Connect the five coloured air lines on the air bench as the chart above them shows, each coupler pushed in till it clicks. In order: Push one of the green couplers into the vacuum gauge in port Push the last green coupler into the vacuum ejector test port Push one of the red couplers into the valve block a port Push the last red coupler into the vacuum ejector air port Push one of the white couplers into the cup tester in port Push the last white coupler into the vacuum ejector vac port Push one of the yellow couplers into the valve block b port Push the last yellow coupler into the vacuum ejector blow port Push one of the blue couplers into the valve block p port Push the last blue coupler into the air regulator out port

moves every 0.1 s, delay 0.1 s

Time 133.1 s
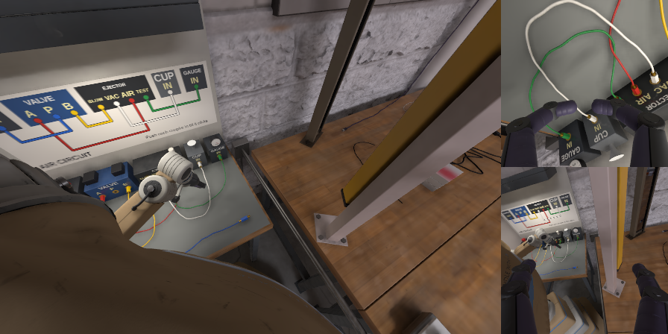C551 R584534253451544575587527542126t500426646i500574647e612529146 L443643341485592536404477517017t500517630i500483631e412607268 E527551

L537502484493518497500
L536503484494518497500
L536504482495518496500
L534504482496518496500
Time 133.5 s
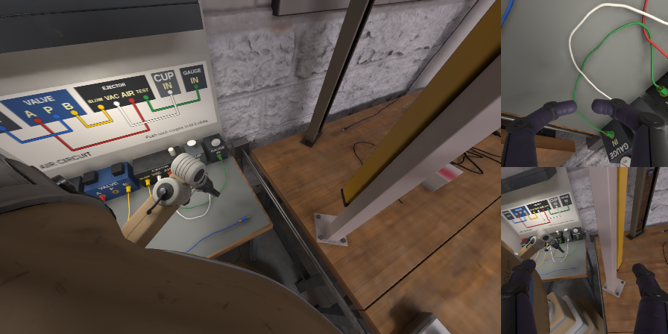C551 R584534253451544575587527542126t500426646i500574647e612529146 L460644334497596529411484544017t500517630i500483631e423610266 E527551

L534506481496518497500
L534507481497518497500
L534508480498519497500
L533509478498519497500
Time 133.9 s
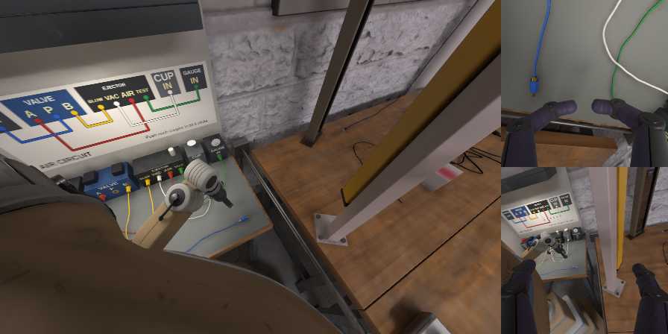C551 R584534253451544575587527542126t500426646i500574647e612529146 L475647327508597524425490566017t500517630i500483631e431612262 E527551

L530510480499517498500
L528511481499516498500
L522510485499512499500
L516508488499509499500
